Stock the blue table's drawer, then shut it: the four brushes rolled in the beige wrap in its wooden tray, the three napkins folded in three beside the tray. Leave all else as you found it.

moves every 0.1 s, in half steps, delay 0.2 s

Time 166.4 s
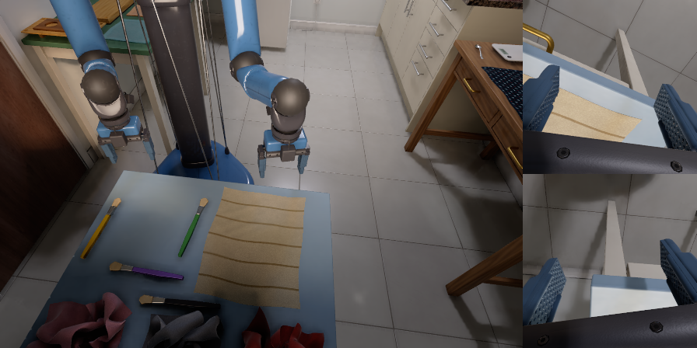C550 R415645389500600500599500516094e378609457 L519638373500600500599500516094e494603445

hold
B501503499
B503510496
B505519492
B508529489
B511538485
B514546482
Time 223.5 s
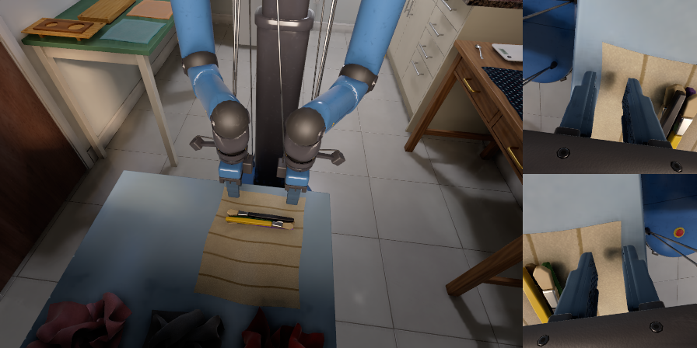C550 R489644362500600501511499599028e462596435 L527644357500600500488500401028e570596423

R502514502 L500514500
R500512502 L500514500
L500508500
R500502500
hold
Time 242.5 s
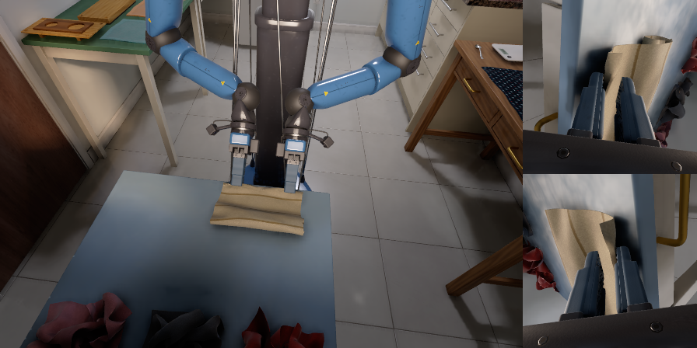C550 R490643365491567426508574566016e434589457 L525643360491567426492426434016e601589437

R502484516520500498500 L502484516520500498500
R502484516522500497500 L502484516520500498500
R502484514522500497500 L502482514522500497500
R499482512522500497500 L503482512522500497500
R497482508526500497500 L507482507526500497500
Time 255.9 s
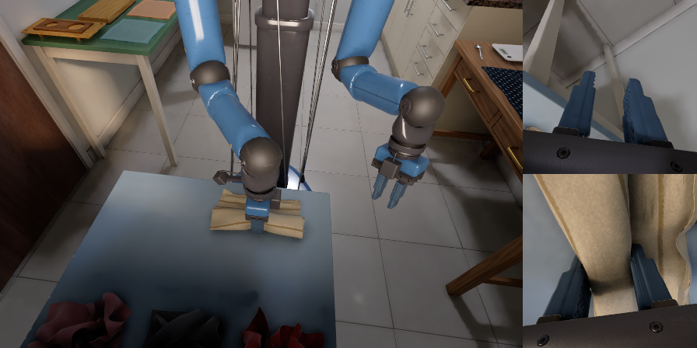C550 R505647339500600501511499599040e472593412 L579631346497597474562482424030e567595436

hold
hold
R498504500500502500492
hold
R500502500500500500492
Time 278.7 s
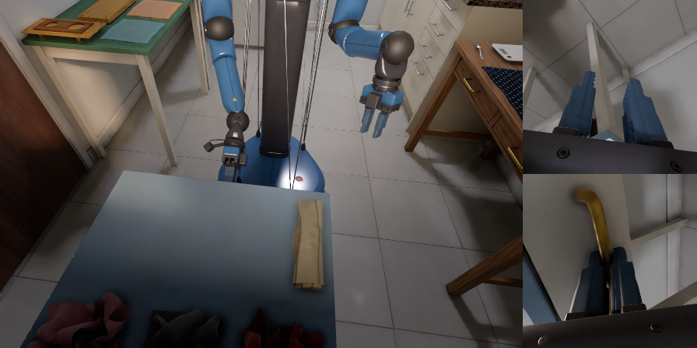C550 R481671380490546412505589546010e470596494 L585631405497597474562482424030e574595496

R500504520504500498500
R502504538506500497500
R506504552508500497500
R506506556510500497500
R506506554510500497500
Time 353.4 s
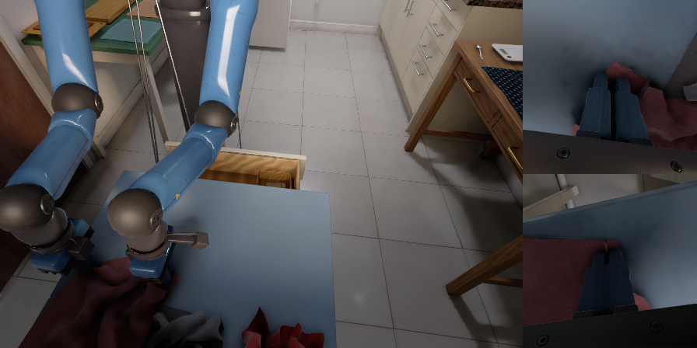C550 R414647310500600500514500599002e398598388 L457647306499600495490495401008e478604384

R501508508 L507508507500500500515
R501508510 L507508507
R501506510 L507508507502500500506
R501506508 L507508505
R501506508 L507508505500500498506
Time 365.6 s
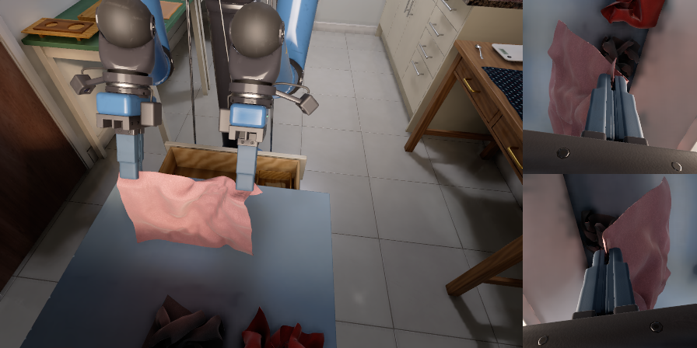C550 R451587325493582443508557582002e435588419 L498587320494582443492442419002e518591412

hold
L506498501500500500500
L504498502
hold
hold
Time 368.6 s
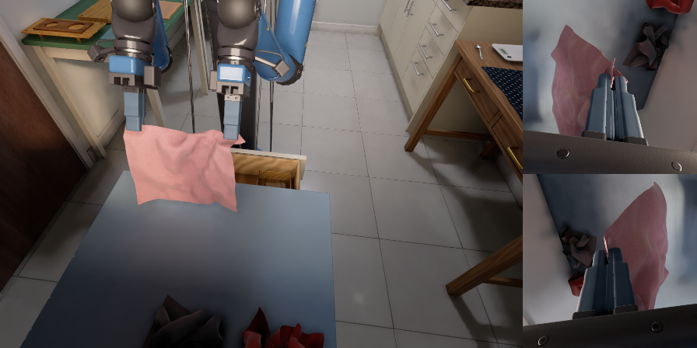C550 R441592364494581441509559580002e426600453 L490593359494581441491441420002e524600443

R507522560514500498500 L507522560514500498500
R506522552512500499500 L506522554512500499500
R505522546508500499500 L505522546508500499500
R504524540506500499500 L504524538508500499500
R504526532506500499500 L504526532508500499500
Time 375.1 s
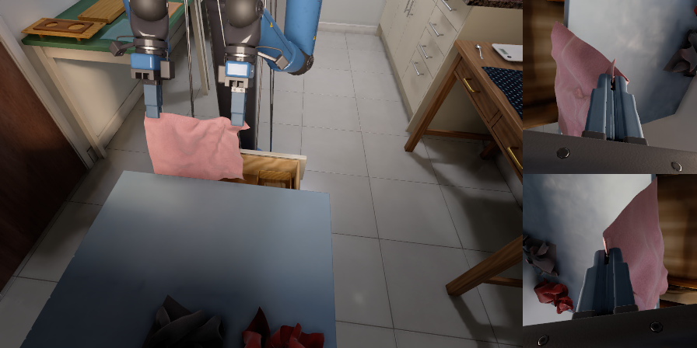C550 R443601381495587450509550586002e421600466 L492600376495586450491449414002e532600455

L500500498
hold
R500494502 L500494502
R500482500e500482500 L500482500e500482500
R500466500e500464500 L500466498e500464500
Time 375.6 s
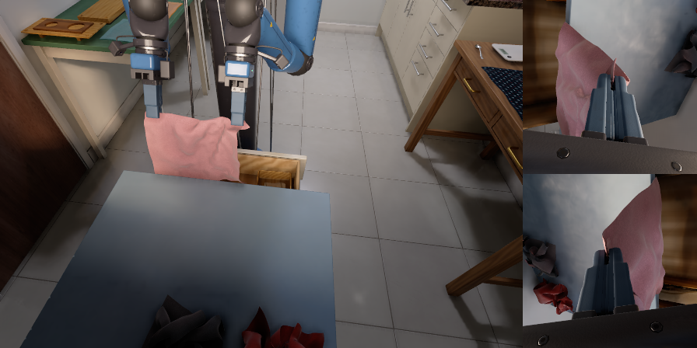C550 R443601381495587450509550586002e421600466 L492600376495587450491450414002e531600454

R500456500e502458498 L500456500e500458498
R500454500e502460496 L500456502e498460496
R500460500e500460500 L500460500e500460500
R500476500e497466506 L500474500e505466506
R500492500
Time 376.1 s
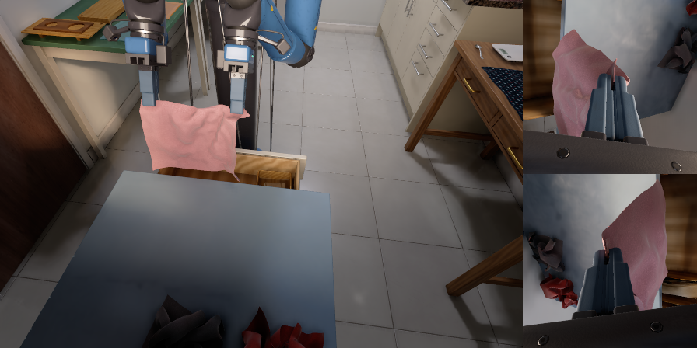C550 R443589381495587450509550586002e421590465 L492589376495587450491450414002e531590454

hold
hold
hold
hold
R500500504 L500500504
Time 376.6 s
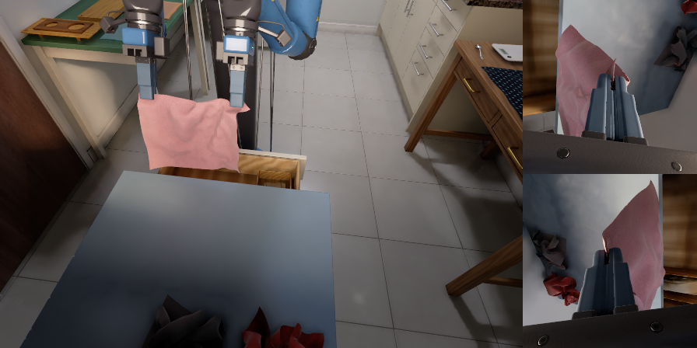C550 R443588381495587450509550586002e421588466 L492588376495587450491450414002e532588455

R502506522502500500500 L502506520502498500500
R504514538504500500500 L504514538504498500500
R505520544506500499500 L505520544506500499500
R504524540 L502524540
R503530526504500498500 L501530526
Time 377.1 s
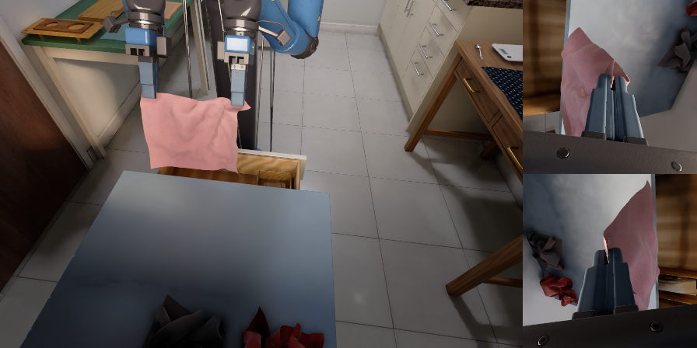C550 R444591387495588453509548587002e418588472 L492591382495588452491452413002e536587459

R502538514 L501538512502500500500
R500544504 L500542504
R500546500 L500546500
R500544500 L500546500
R498542502 L500542500
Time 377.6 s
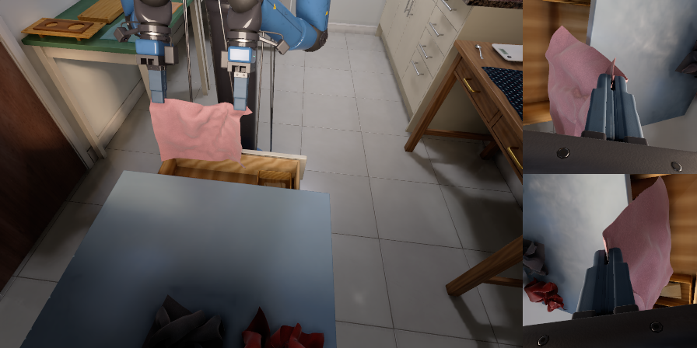C550 R444600391495589454510546588002e413586481 L493600386496588454491453412002e543586466

R500526502 L500524502
L500508502
hold
hold
hold
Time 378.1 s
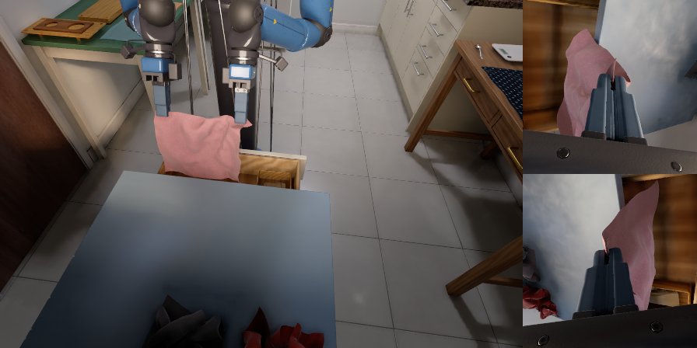C550 R444608391496589454510546588002e411585484 L493608386495588454491453412002e545585469

hold
R500498500
hold
hold
hold
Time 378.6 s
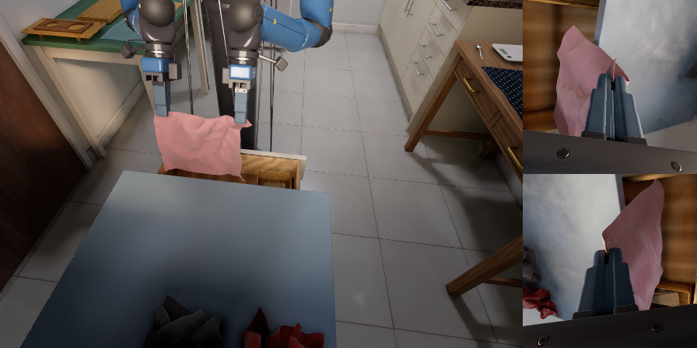C550 R444608391496589454510546588002e411585483 L493608386495588454491453412002e545585469

hold
R498512486498500502500 L498512486
R497524472 L497524472
R496528466 L498528468
R496528466 L498526466498500500500
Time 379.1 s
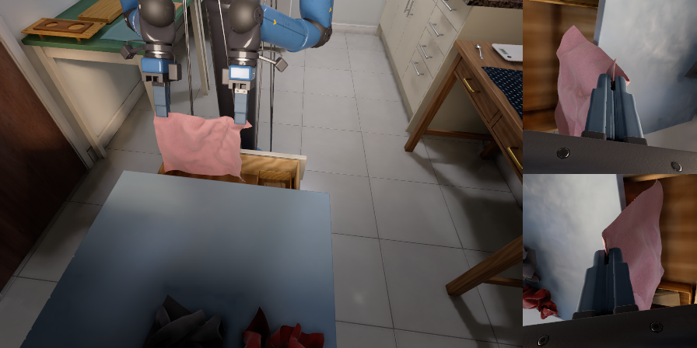C550 R444609389495588453509547588002e412585482 L492610384495589454491454412002e543585468

R496524464498500500500 L496522464
R496520464496500500500 L496520462498500502500
R496518462 L496518462496500500500
R496518460496500500500 L496518460
R495518458 L495518458496500500500
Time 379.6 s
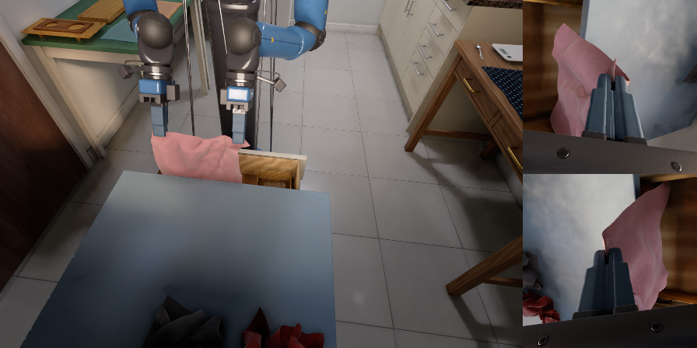C550 R443616379494588452509548587002e416587477 L491616374495588453491452413002e538587464

R495518458496500500500 L495518458
R495518458494500501500 L497518458494500501500
R495516458494500501500 L495516456492500501500
R495516456492500501500 L495518458492500501500
R495518456492500501500 L495518456492500501500
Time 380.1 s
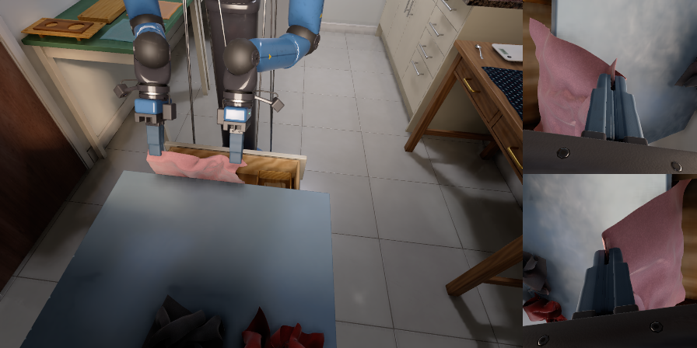C550 R442622368494586449509552585002e419588471 L490622362495586449491448415002e534588459

R495518456492500501500 L495518456492500501500
R495516456492500501500 L495516456492500501500
R495518458490500501500 L495518458492500501500
R495518458490500501500 L495518458490500501500
R496520460490500501500 L498518460488500501500
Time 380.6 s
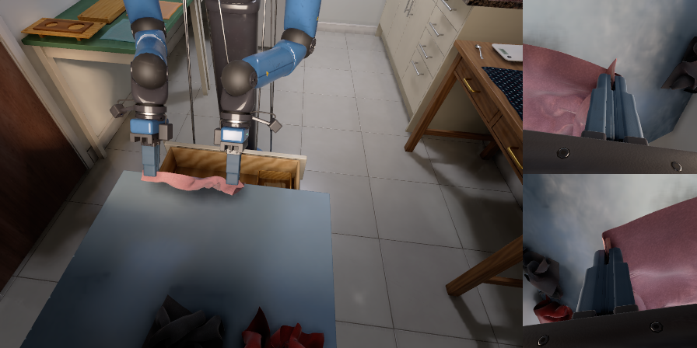C550 R440627355493582443508558581002e422588465 L489627350494582443492442419002e530588453

R496518460488500501500 L496518460488500501500
R496518462488500501500 L496520460488500501500
R496518462490500501500 L496520464490500501500
R498520468490500501500 L496518468492500501500
R497520472492500501500 L497518472492500501500
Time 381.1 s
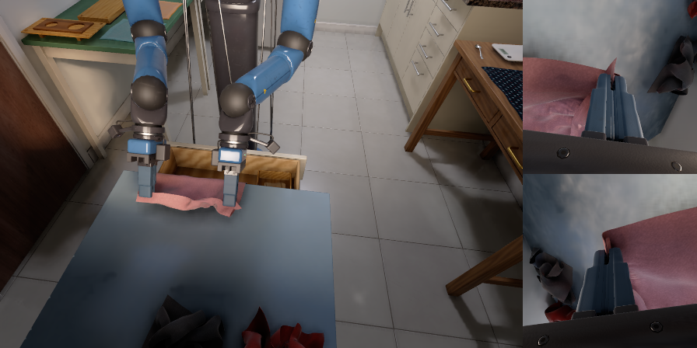C550 R439632344492575435508566575002e423588459 L488633339493575435492434425002e528588448

R497518476492500501500 L497518476492500501500
R498516480494500501500 L498518478492500501500
R499512488 L499512488
hold
L500498500
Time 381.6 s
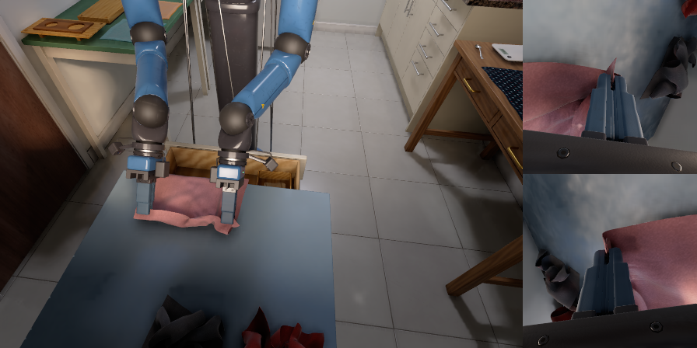C550 R438638337492571430507571571002e424588455 L487638332493571430493429430002e526588445

hold
hold
hold
hold
R500498502498500500500 L500500502
R501498510496500498500 L501498510498500500500
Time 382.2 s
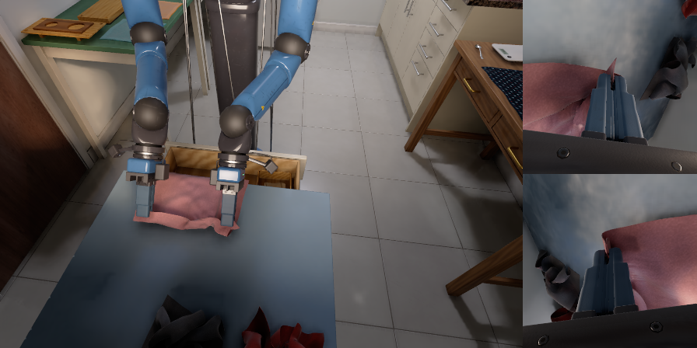C550 R438638337492571430507571571002e424588455 L487638332493571430493429430002e526588445

R502500518496498498500 L502498518496500500500
R502500522496498500500 L502500522494500501500
R502500522494500501500 L502502522494500501500
R502502522494500499500 L502504522494500501500
R502506522494500501500 L502506520494500501500
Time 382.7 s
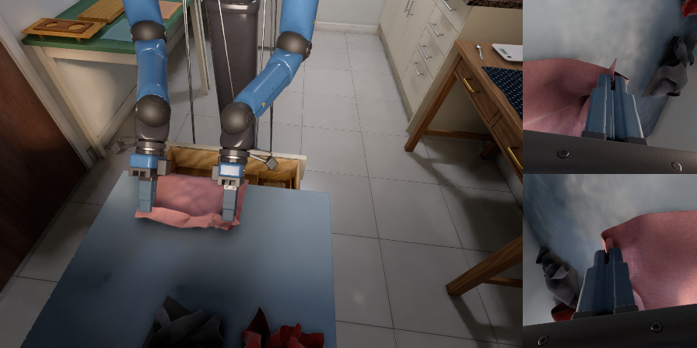C550 R439638342493568427507574567002e423588461 L488638337492568427493426433002e528588449

R502508520492500501500 L502508520494500501500
R502510516492500501500 L502508516494500501500
R501512508494500501500 L501512510494500501500
R500514502496500500500 L500514502494500501500
R500514498496500500500 L500514496494500501500
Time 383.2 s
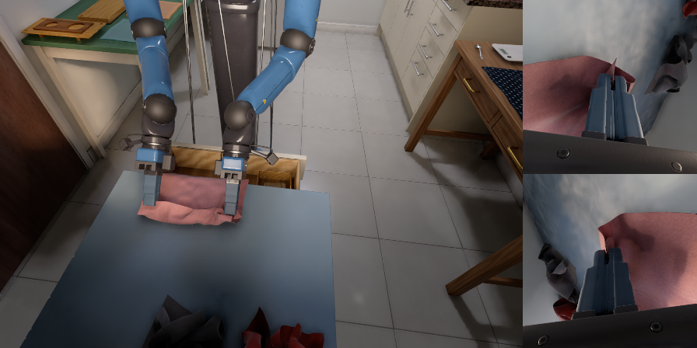C550 R439640346492563423507577563002e421588466 L488640341492564424493423436002e531588454

R499514494496500500500 L499514494
L500508496498500500500
hold
hold
L500498502
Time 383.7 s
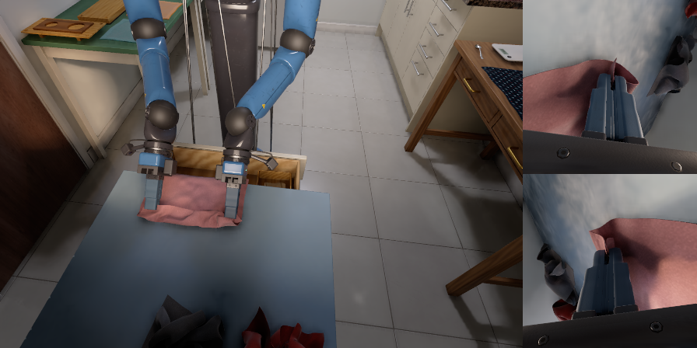C550 R439643345492561421507579561002e421588466 L488643340492562422494421439002e531588454

hold
R501500506 L501498506
R502500514 L502498514
R502498522 L502498520
R503498524 L503498524
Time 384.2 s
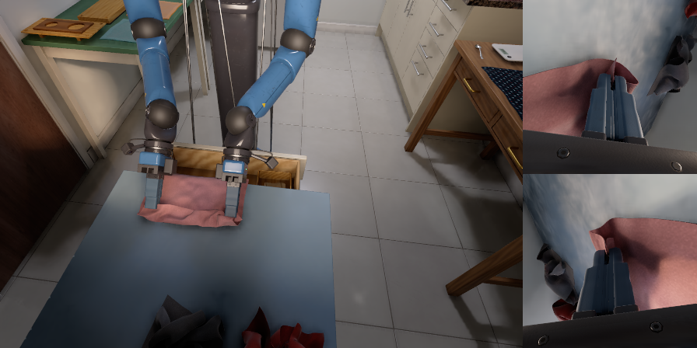C550 R439643346492561422507579561002e421588467 L488643341492562422494421439002e531588455

R503498524 L503498526
R502498522 L503498524
R502498516 L502498518
R501500508
R500500502
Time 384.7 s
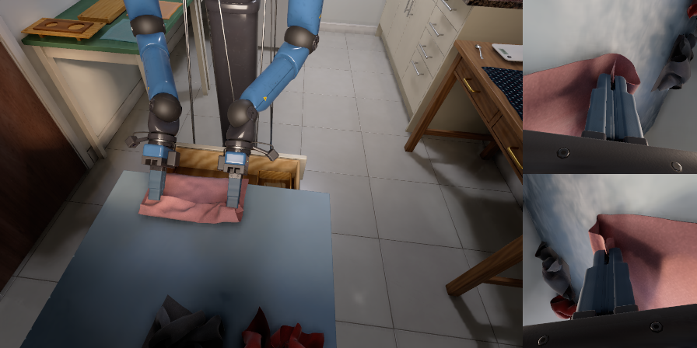C550 R440642352492561421506579561002e419588472 L489642348492562422494421439002e534588460

hold
hold
R500498500500502500514 L500500500500500500514
hold
L500498500
R500498500
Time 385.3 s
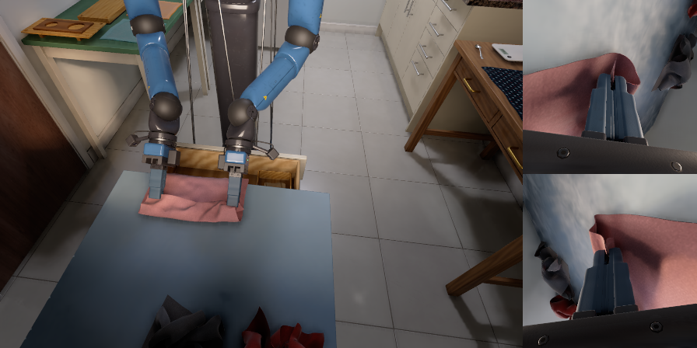C550 R440642353492561422507579561002e419588472 L489642348492562422494421439002e534588460

R500498500500500502500 L500498502
R500498504500500502504 L500498504500502498504
R501496508 L501498508
R501496512 L501496512500500500500
R502496516 L502496516
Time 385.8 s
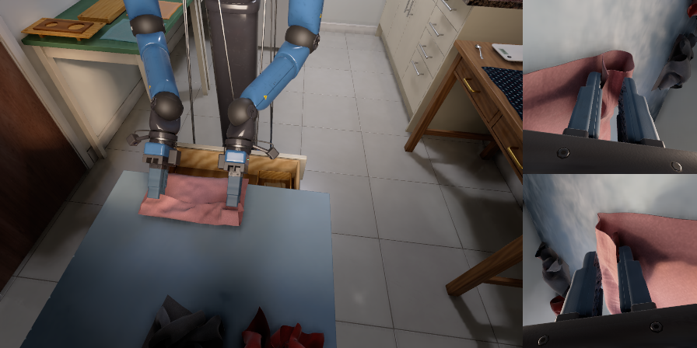C550 R440642353491562422506579561020e419588473 L489642348492562422493421439020e535587460

R502498518 L502496516
R502496518 L500496518
R502494518500500500504 L500496518500500500504
R502496520 L502496520
R502496522 L502494520
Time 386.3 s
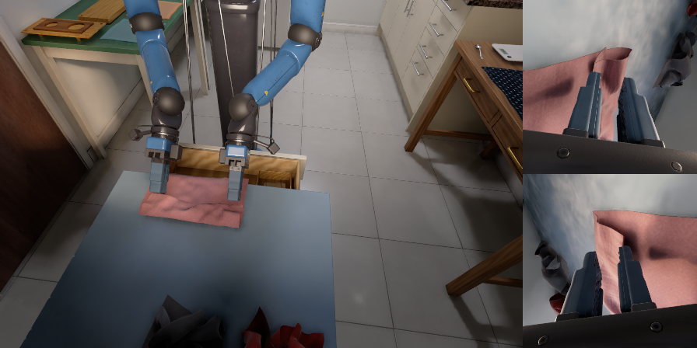C550 R440641357491561422506579561020e417587476 L489641353492562422493421439020e538587464

R502492522 L502494522
R502492522 L503494524
R502492522 L502492522
R503494524500500500510 L503492524500500500510
R503492526 L503492526
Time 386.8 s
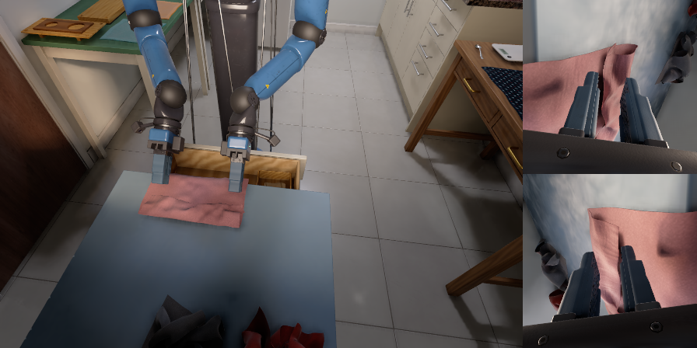C550 R441639363491561422506579561024e414586481 L490639358492562422493421439024e541586467

R503490528 L503490528
R503490530 L503490530
R503490528 L503490530
R503490530 L503488528
R501490528 L503490526
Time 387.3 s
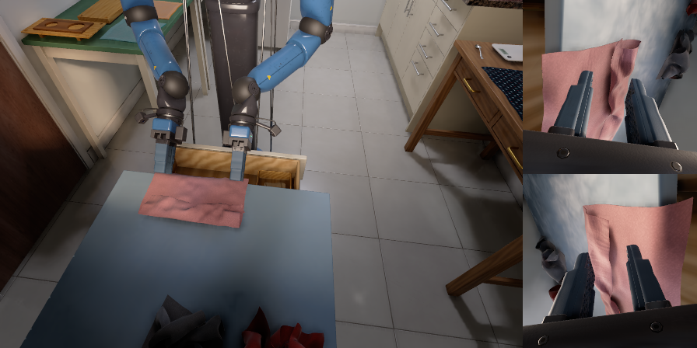C550 R442637371491561422506579561034e409584486 L491637366492562422493421439034e547584472

R502492516 L502494516
R500498504 L501498506
hold
hold
hold
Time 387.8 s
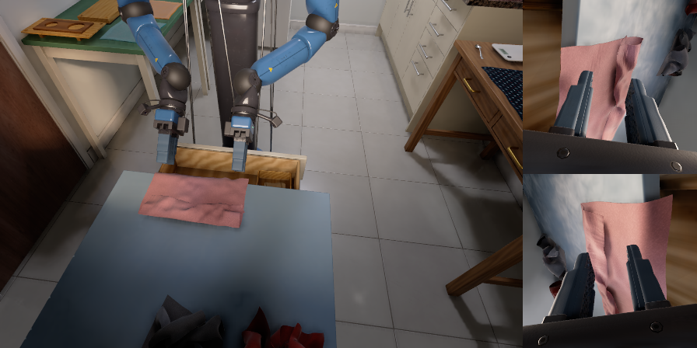C550 R442635376491561422506579561034e407583488 L491635371492562422493421439034e550583473

hold
R494508523496500500510 L502510518494500501510
R487518544490498499500 L506518536490500501500
R484522552488498499500 L509522541490500501500
R483524548490500501500 L506524540488498503500
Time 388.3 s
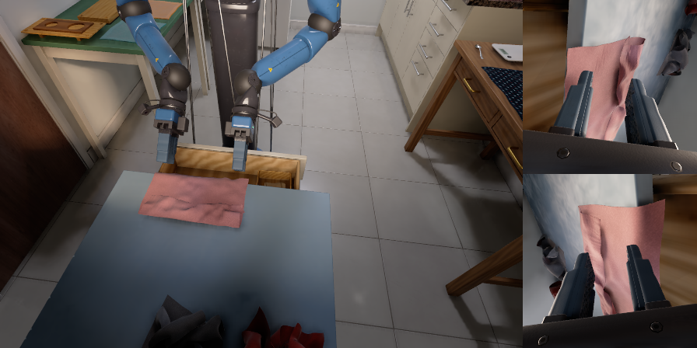C550 R441637380491559420506581558034e403581492 L492637374492559419493419442034e554582473

R489530531490500501500 L503526524490498503500
R497536512492500501500 L501530508492500501500
R502538502494500501500 L500534500494500501500
R502536500494500501500 L502532500494500501500
R499522492 L499518490
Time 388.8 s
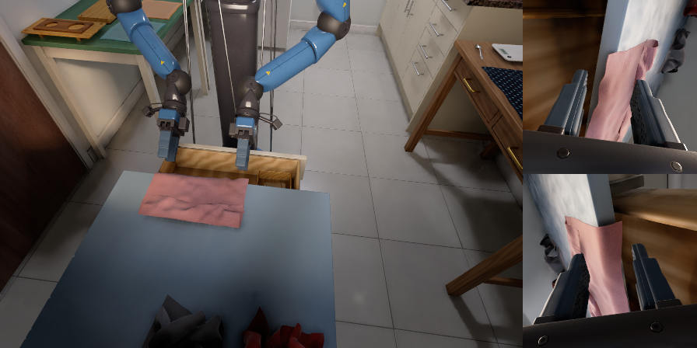C550 R439646387491551415505586551044e398580492 L493645380491551415495414449044e558581470

R498504480 L496504480
R497498474 L497500476
R495498472 L499500474
R497498470 L497498474
R497498474 L497498476
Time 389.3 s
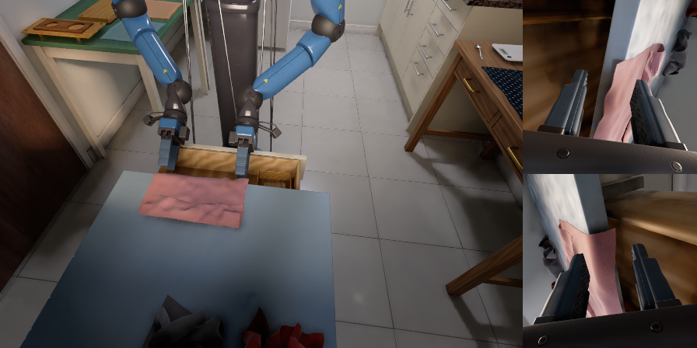C550 R438648382491550414505587550044e403582491 L492648375491550414495413450044e553583470

R498498486 L498500486
R500498496 L500500496
hold
hold
R499500494
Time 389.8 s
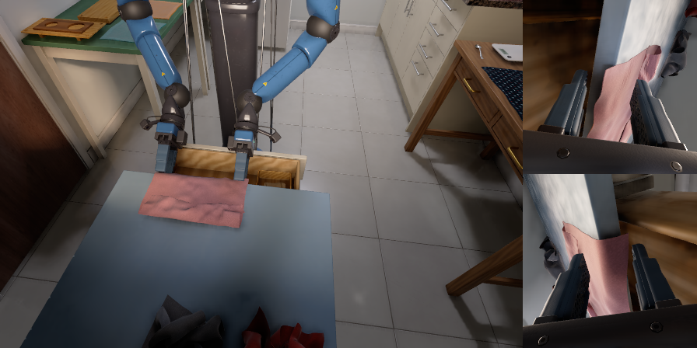C550 R438648379491550414505586550044e406582490 L492648372491550414495413450044e550584470

R499502488 L500498498
R499502488 L500498496500502500500
R499502490500500500494 L500498498500502500494
hold
R500498504
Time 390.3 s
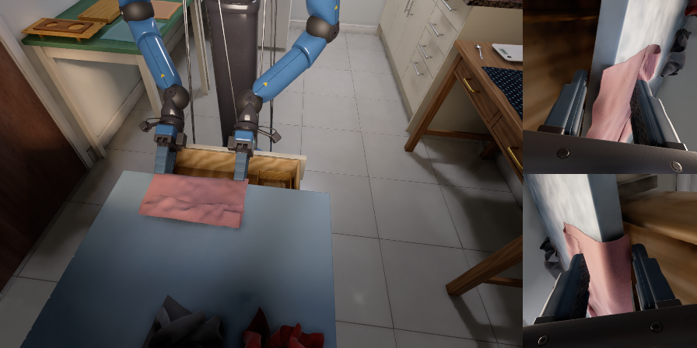C550 R437649376491550414505587550044e408583489 L492647371490550414495413450044e550583471

L500500502
R501498506500500500494 L500500504
R501496506 L500498504500500500494
R501496506500500500494
R501496506 L502500502500500500494
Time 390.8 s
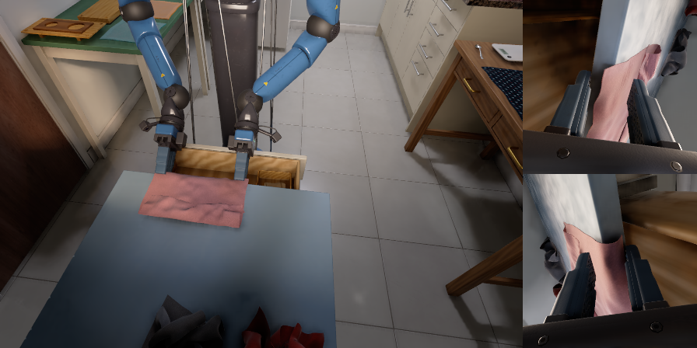C550 R438648377491550414505586550032e407583489 L492647372490550414495413450032e551583471

R501498506500500500494
R500498502 L500500502500500500494
R500498500500500500494
L500498500500500500494
R500500500500500500495
